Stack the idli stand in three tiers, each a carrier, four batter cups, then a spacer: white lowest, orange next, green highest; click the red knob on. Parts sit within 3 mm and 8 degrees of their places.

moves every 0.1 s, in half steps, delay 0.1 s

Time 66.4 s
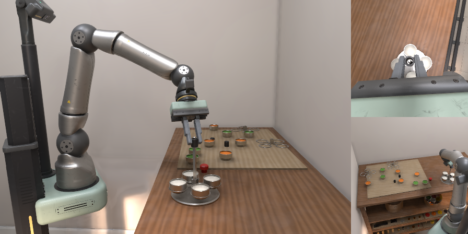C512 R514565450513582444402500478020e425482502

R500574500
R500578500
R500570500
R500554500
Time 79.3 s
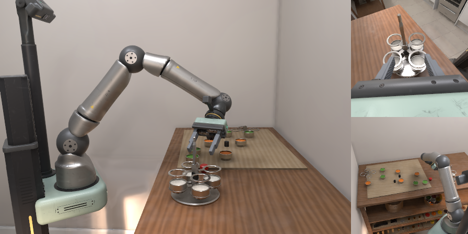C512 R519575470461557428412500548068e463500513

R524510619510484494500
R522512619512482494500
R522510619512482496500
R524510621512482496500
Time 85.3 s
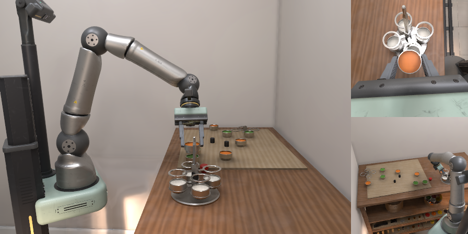C512 R513572470501582443400500499051e432484506

R491496468
R495496486
R498498496
hold
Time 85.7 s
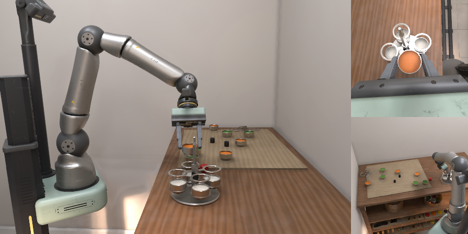C512 R511571463501582442400500499051e429483505

hold
hold
R500514500
R500528500
R500536500
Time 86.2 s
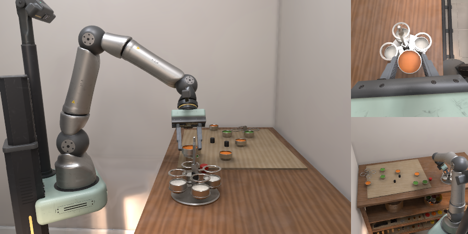C512 R511573463500582442400500499051e430483505

R500538500
R500534500
R500524500500500500510
R500512500
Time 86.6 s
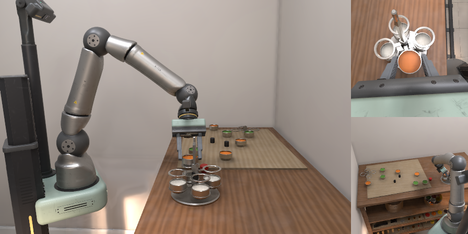C512 R511581463501582442400500499052e434485505

hold
hold
R500500500
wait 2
R500486504
R502472512
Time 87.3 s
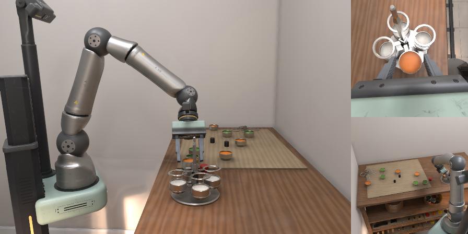C512 R511581463500582442400500499061e435485505

R513468530502506500500
R526472549504512500500
R543486570506520500500
R557502586508526498506
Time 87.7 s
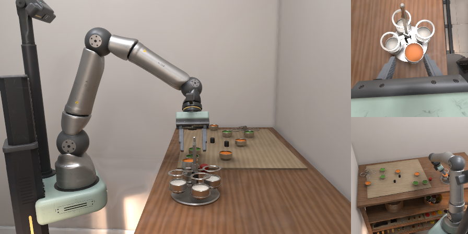C512 R515575472497583444400500505061e435485506

R566516597508528498500
R564518596508530498500
R564518596508530498500
R564518596508528498500
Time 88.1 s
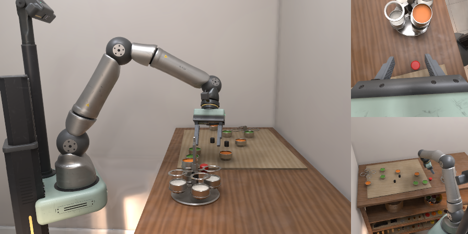C512 R529578493486586451404500528067e451493512

R566518597508528496500
R565518592508530496500
R559516584506526496500
R551514574504522496500
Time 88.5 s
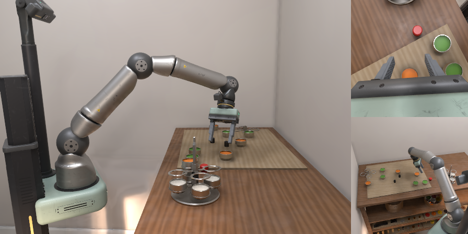C512 R544582514478589461413500549067e468507519

R536508553504516496500
R523506531504510498500
R510502512
hold
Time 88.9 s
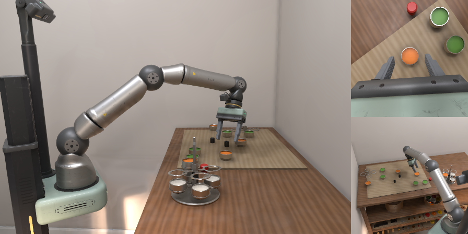C512 R551583525475590465418500558067e478518524

hold
hold
R496512494
R490528488
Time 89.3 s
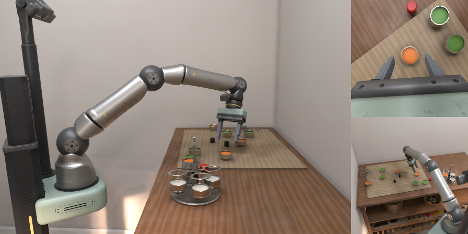C512 R551584524475591466418500558067e478519524

R490546488
R494556492
R498548496
R498532498
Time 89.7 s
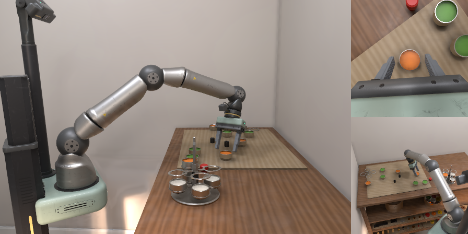C512 R549594522475591466418500558067e478518523

R500516500
hold
hold
R500498500500500500475
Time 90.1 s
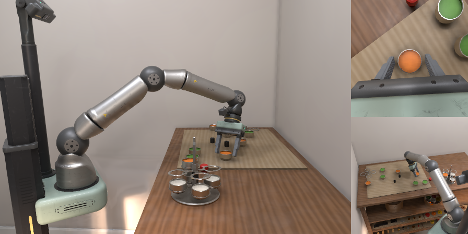C512 R549597522475591466418500558067e479519524

R500500500
hold
hold
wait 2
R500488500
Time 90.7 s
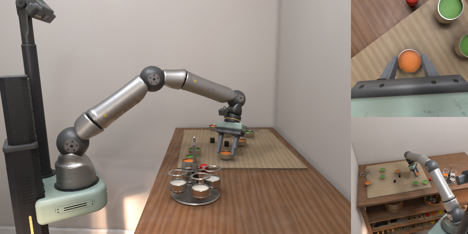C512 R549597522475591465418500558052e479519524

R498474498
R494458488500504500500
R491448474500508500500
R482450445500514500500
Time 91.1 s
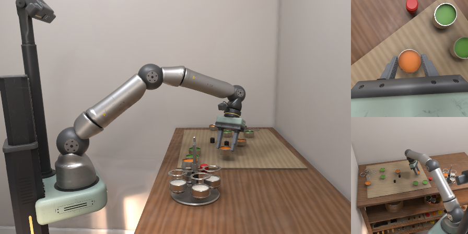C512 R548590520475591466420500559052e477517523

R475458421500520500500
R469468407500524500500
R466474403500526500500
R466476401500528500500
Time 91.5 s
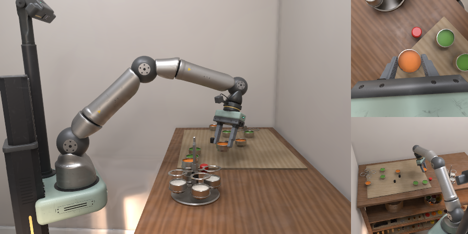C512 R542582502470591471430500571052e472510515

R468478401500526500500
R468478401498526500500
R466478403498526502500
R468478403500526502500
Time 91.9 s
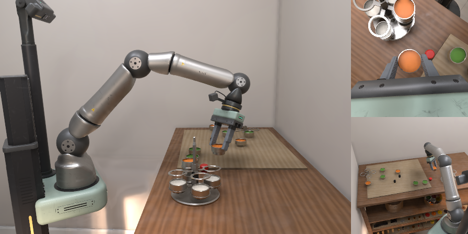C512 R535577480465591477447500585052e468505505

R468478403500526500500
R471480413500522500500
R477484429500518500500
R484490451498514500500
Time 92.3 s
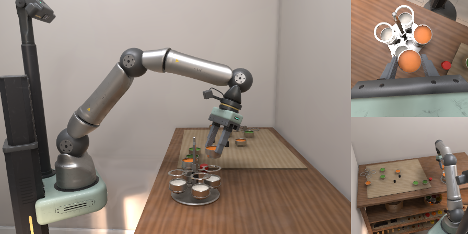C512 R528572460461591485463500593052e466503496

R489492472498508500500
R496496488
hold
hold
